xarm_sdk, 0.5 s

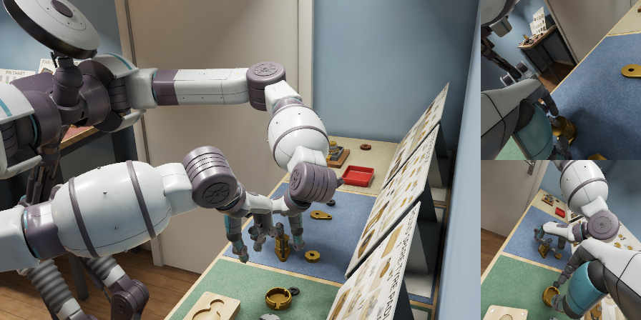R 750 -87 154, 1 1 -100, 17 98 2, 11, tips 21 36 153, 23 80 155, 8 55 93. L 706 126 33, -1 1 -100, 97 -26 -1, 28, tips 24 -24 133, 24 -92 135, 9 -53 88. Camera 1203 -790 726, -51 76 -40, 84 54 -5
right.set_servo_cartesian([750.0, -86.9, 154.5, 179.1, 0.5, 170.1])
right.set_gripper_position(81)
right.move_thumb(21.5, 35.6, 153.0)
right.move_index(23.1, 80.0, 154.6)
right.move_middle(8.3, 54.6, 92.9)
left.set_servo_cartesian([705.8, 126.3, 32.6, -179.2, -0.3, 75.1])
left.set_gripper_position(203)
left.move_thumb(24.1, -23.8, 133.3)
left.move_index(24.5, -92.0, 135.2)
left.move_middle(8.8, -53.4, 88.2)

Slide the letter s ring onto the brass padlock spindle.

right.set_gripper_position(82)
right.move_thumb(21.3, 35.7, 153.0)
right.move_index(22.9, 80.3, 154.6)
right.move_middle(9.0, 54.5, 92.5)
left.set_servo_cartesian([705.9, 126.4, 69.5, -179.2, -0.3, 75.1])
left.set_gripper_position(212)
left.move_thumb(24.1, -23.3, 134.3)
left.move_index(24.7, -92.8, 136.0)
left.move_middle(8.8, -54.4, 92.3)
